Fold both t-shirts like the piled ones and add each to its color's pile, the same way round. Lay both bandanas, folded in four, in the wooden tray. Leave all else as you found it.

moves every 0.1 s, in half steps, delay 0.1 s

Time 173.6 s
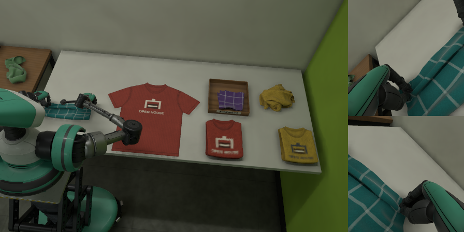C555 R384864512500600501491499600000t516546623i522555627m504551626r487552623l471553610e457813440 L324864515501600500474501404000t511457622i522449626m507444627r487447623l471446611e243816449

R504508489t499469502i499520499m501519500r501517499 L494508491t504536502i499472500m497473499r501474499
R502506491t499476501i499519498m501519499 L496508493t501527500i499472498m497477499r501487497
R502506491t499491500i499513497m501516498r501505499l501506499 L496510493t501519499i498482497m498484498l501494498
R500506492t500496500i500506499m500511499 L496508493t501514499m500497500l501496499
R500504490i500498501m499500501 L498508490i500501501m501503501
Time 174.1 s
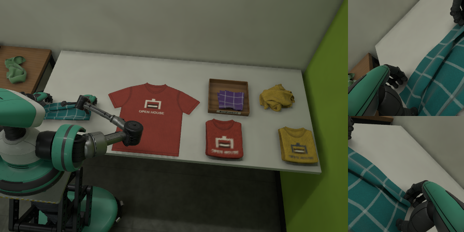C555 R384865509500600501492499600047t515518624i520580624m505579624r488574622l472577609e458813439 L323865513500600500474500403067t515493624i520411624m503411624r487416621l472416609e242815447

R502504489t500506500i500498501m499499501r499500500l501499500 L498508490i501507502m501505501
R502506489t501516498i500493500m500496500r500499500 L498506490t500501500
R502506489t502525495i500489499m500494499r500499500 L496506491t500498501
R500504492t502524494i500489499m500494499 L496506491t500496501
R500504492t501511497m500495499r500497500l500497500 L496506493t500496501e493492497
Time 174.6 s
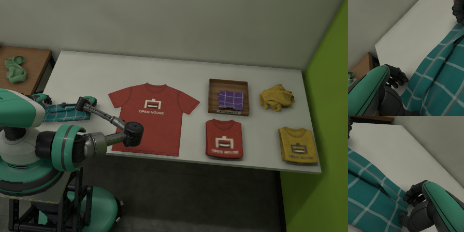C555 R385865507500600501492499600022t516537621i521571624m504575624r488575621l473577609e459813438 L323865510500600500474500403065t516496624i521416625m504416625r487416621l472414609e241815446

Rt499499501i500498500m500497500r500495500l500495500 L498508492t499496500
Rt499493504i500501501m500498501r500494500l500495500 L498508490t499497500
R500502500t499492503i500502501l500496500 L496508491t499497500
Rt499494503r500497500 L496508491
Rt499495502r500498500l500498500 L496508493t499500501
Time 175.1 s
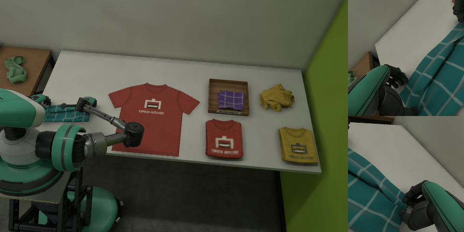C555 R385865506500600501492499600017t516537622i520568624m504571625r488568621l473570609e459813437 L322865508500600500474500403058t516489624i521416625m504416625r487416621l472414609e239813446

Rt499495502i500502501 L499508494
Rr500499500l500498500 L499508496
Rm500499500r500499500
Rr500499500 Lt499503500
Rr500499500l500499500 Lt499504500
hold
Lt500504500
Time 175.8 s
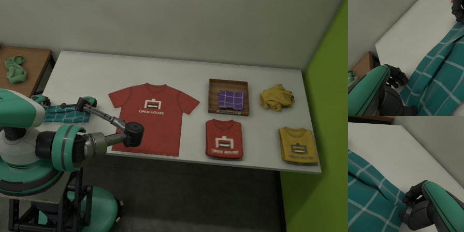C555 R385865506500600501492499600019t516536623i520569625m504570625r488566621l473568609e459813437 L322864507500600500474500403056t515488625i521416625m504416625r487416621l472414609e239813445

Rt499496501 Lt500504500
Lt500504500
Lt500504500
Rt500496501 Lt500499500i500503500m500503500r500503500l500503500
R500500500t499492501i501503500m500502500r500503500l500503500 L500504498t501496500m500501500r500506500l500506500
R500496500t499485501i501507500m500506500r500510500l500510501 L500500498t501483498i500509499m500504499
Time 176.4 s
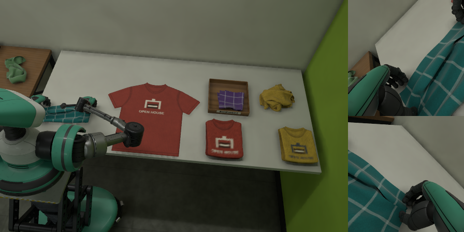C555 R385865506500600501492499600020t516535623i520569625m504570625r488566621l473567609e459813437 L322864507500600500474500403058t515490624i521417625m504417625r487417621l472415609e239813445

R500488500t499481501i500509500m500509500r500512500l500513500 L500492500t500499500i500501500m500501500r500502500l500501500
R500480500t500485500r500510500l500510500 L502484500t501490499i500506500m500505500r500504500l500504500
R498476500 L504478499t501485497i500510499m500508499r500506500l500506500
R498478498t500497500i500501500 L504478497t500504500i500498500m500501500r500498500l500498500
R491482498500502500500r500501500 L509482496500504500500t499511501
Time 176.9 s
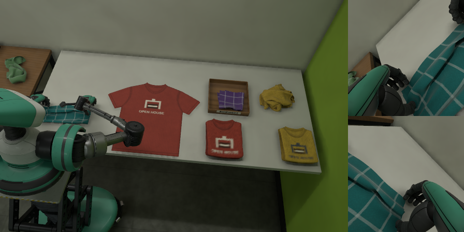C555 R385861506500600501492499600049t515515624i521579625m504579625r488579621l472581610e460812437 L322862507500600500474500403035t516475623i521427625m504423625r487425621l473423609e238812445

R487486497e494494511 L513486495500506500500m500496501
R489492498 L511492496
L505498497500502500500
hold
hold
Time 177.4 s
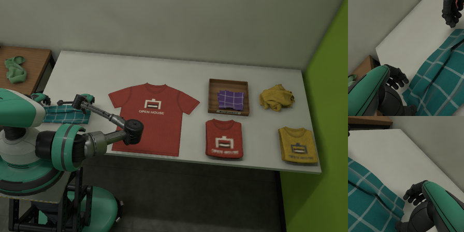C555 R383858506500600501493499600051t515514624i521579625m504579625r488580621l472581610e459811439 L324859506500600500471500404050t515486624i521421625m504421625r487420621l473418609e239812446

R500500498t500503500i500497500m500498500r500497500l500499500 L504500499t500499500r500501500l500501500
R498500498t500505500i500495500m500496500r500495500l500497500 L508500498500498500500i500501500m500501500
R497500496500502500500m500496500r500496500l500496500 L514498497500496500500
R495500495t501505500i500498500m500499500 L516498497500494500500
R494500493500502500500t501514498i500494499m500497500 L519500494500494500500
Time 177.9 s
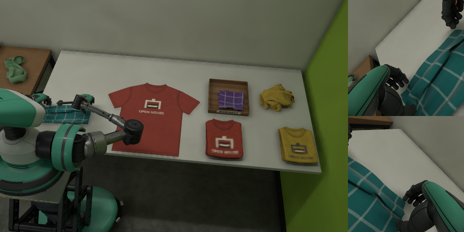C555 R382858506500600501493499600043t515518624i521575625m504576625r488575622l472579610e459812439 L326859506500600500472500404048t515485624i521421625m504422625r487421621l473419609e240813447

R495502495500502500500t500502500i500498500m500500501 L519502494502494500500
R495504495500502500500t500497500i500501500m500499500 L519502494
R495506495500502500500 L518504496500496500500
R495510497 L514508497
R498516498 L510514498
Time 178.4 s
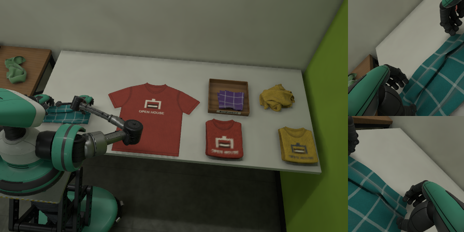C555 R381859504500600501495499600038t515521624i521573625m504574625r488575622l472577610e458813440 L330859505500600500476500403048t515485624i521421625m504422625r487421621l473419609e244817449

R498518498 L505518497
R498518498 L504518497
R498516498 L500516500
R500514500 L500514500
R500510500 L500512500
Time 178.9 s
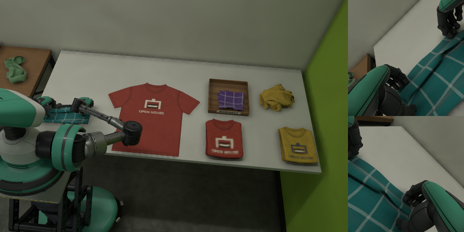C555 R380864504500600501495499600040t515520624i521574625m504574625r488575622l472577610e457814439 L332863504500600500477500403048t515485624i521421625m504422625r487421621l473419609e246819449

R500508500 L500508500
hold
Lm500499500
hold
Rt500499501
Lt499511500
Rt500499501 Lt498516501
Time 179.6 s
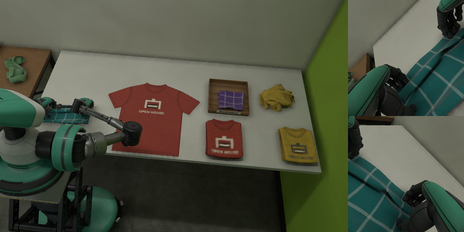C555 R380865504500600500495500600039t515520624i521574625m504574625r488575622l472577610e457815439 L332865504500600500477500403048t514485624i521421625m504422625r487421621l473419609e246820449

Lt497518500
R502506500 Lt497516499
Rt500498500 Lt497516497
Lt498513497
Rt500498500
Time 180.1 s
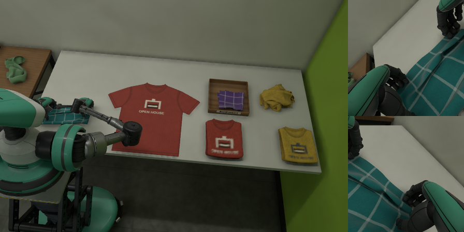C555 R380864504500600500495500600040t515520625i521574625m504574625r488575622l472577610e457815439 L332865504500600500477500403071t511508624i521421625m504422625r487421621l473419609e246820449

hold
hold
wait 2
Rt498482500
Rt496478500
Rt497479500
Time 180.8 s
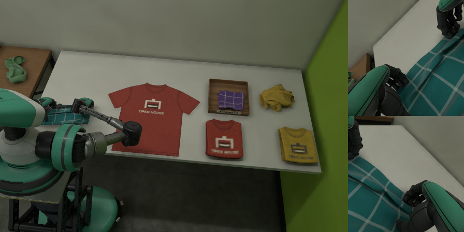C555 R380864504500600500495500600047t514512625i521574625m504574625r488575622l472577610e457815439 L332865504500600501477501403078t510515622i521421625m504422625r487421621l473419609e246820449

Rt497484498
Rt498486497
hold
hold
hold
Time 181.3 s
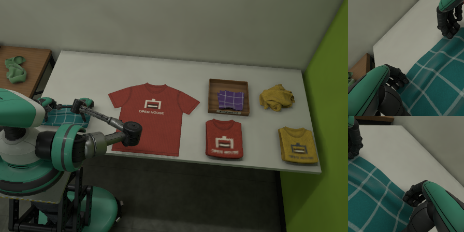C555 R380865504500600501495499600072t510487622i521574625m504574625r488575622l472577610e457815439 L332865504500600501477501403078t510515622i521421625m504422625r487421621l473419609e246820449

hold
R502490500 L498490500
R502476500 L498474498
R502454500 L496454499500502500500
R502440500500496500500 L495444497500506500500
R501436504500484500500 L497442495500516500500
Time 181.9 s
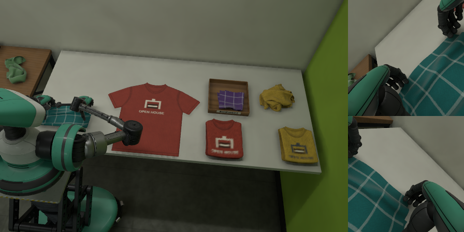C555 R381859504500600501495499600073t510486622i521574625m504574625r488575622l472577610e458814439 L331859504500600500476501403079t510515621i521421625m504421625r487421621l473419609e245818449

R501444506500472500500e519464502 L498448490500526500500
R500456508500466500500 L498458488500532500500
R500466510500466500500 L497470486500534500500
R498476511500464500500 L499478486500536500500
R498482511500464502500 L497484486500536500500e477468488
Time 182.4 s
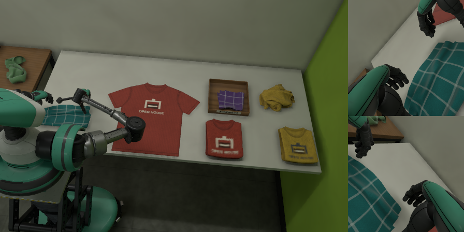C555 R381847506501600501470499595073t510486622i521574625m504574625r488575622l472577610e461806440 L331848502500600501453501412079t510515621i521421625m504421625r487421621l473419609e240812449

R498486511498464502500 L497488486500536500500
R498488511498464500500 L497490486500536500500
R496488511500464500500 L499492486498536500500
R496490509500464500500 L500492488498536500500
R496494509500464500500 L498494488500536500500
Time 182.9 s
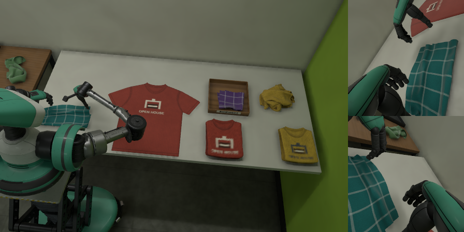C555 R380844509500600500442500581073t510486622i521574625m504574625r488575622l472577610e463803440 L330845498500600500428500431079t510515621i521421625m504421625r487421621l473419609e236805446

R496496509500464500500 L497496486500534500500
R496496509500468502500 L499498486500532500500
R498498509500472500500 L500498490500528500500
R497500507500478500500 L498500492500522500500
R499500504500484500500 L499500494498514500500
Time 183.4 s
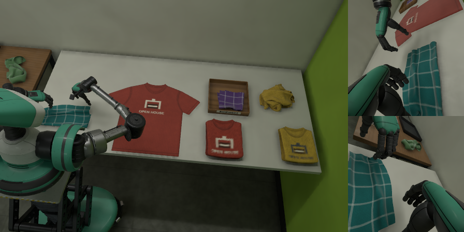C555 R379843511500600500421500562073t510486622i521574625m504574625r488575622l472577610e461802442 L330844495500600501411500454079t510515621i521421625m504421625r487421621l473419609e234803445

L499500496498508500500
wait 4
R500500498
hold
hold
hold
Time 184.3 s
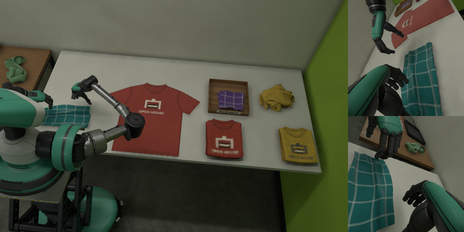C555 R379843511500600500418500558073t510486622i521574625m504574625r488575622l472577610e461803442 L330844494500600500409500458079t510515621i521421625m504421625r487421621l473419609e234803445

B496500500
B484501502
B469502504
R498494490 B462502504
B467502503
B481501502
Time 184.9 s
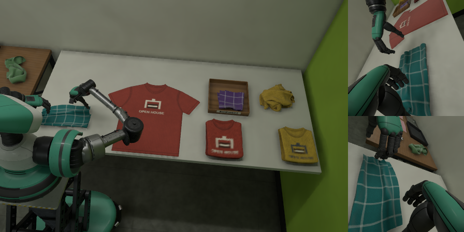C555 R377843502500600500418500557073t510486622i521574625m504574625r488575622l472577610e459803433 L327844485500600499409500458079t510515621i521421625m504421625r487421621l473419609e232803434

hold
R503510516
hold
hold
hold
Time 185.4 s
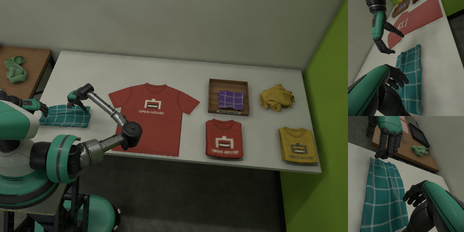C555 R376844498500600500418500557073t510486622i521574625m504574625r488575622l472577610e458803429 L327845481500600499410499457079t510515621i521421625m504421625r487421621l473419609e231803429

hold
hold
hold
hold
hold
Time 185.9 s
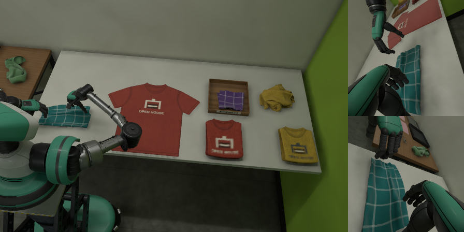C555 R375844497500600500418500557073t510486622i521574625m504574625r488575622l472577610e458803429 L326845480500600500410500457079t510515621i521421625m504421625r487421621l473419609e231803429

R501498496500506500500t505512503i500506501m500506501r500506500l500505500 L500498498500494500500t505488503
R503500493500514500500t505517503 L498500502500486500500t505482503
R506502491500524500500t504517502i500505500m500505500 L497500505500478500500t503482502
R509502486500530500500t501512500 L496500503500472500500t501487500
R509502484500534500500t501510500 L496500503500468500500t500489500
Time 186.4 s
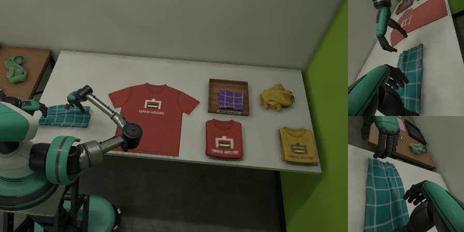C555 R376844496500600500423500564063t514502625i521580626m504580626r488581622l472582610e459803427 L326844480500600500414500450062t515499625i521421625m504421625r487421621l473419609e231802429

R509502484500534500500t500502500i500498500m500499500 L496502503500466500500t500499500i500501500m500501500
R507504484500534500500t501513499i500492499m500496499 L495504505500466500500t500490500i500506500m500503500
R507506486500532500500t500504500i500501500m500500501 L495504505502468500500t500497500i500500501m500500501
R509506486500534498500t500509499i500498500m500499500 L497506505502468500500t500495500i500499500m500499500
R509508484500534500500t499497500i500504500m500502500 L497506505500468500500i500497500
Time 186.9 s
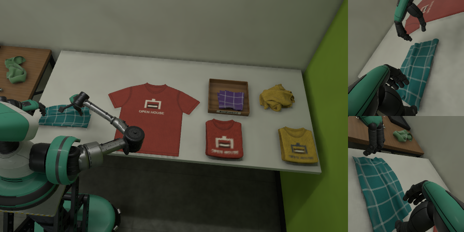C555 R378844492500600500445499584046t516516624i521576625m504578625r488581621l472582610e461803424 L325845481500600500432500427047t515486625i521425625m504423625r487421621l473419609e231804428

R507510484500534500500 L497508505500468500500
R507512484500532500500i500503500 L495510505500468500500
R507512484500532498500 L495512505500468500500
R508516482500532498500 L495514507500466500500
R507522482500532500500 L497518507500468500500
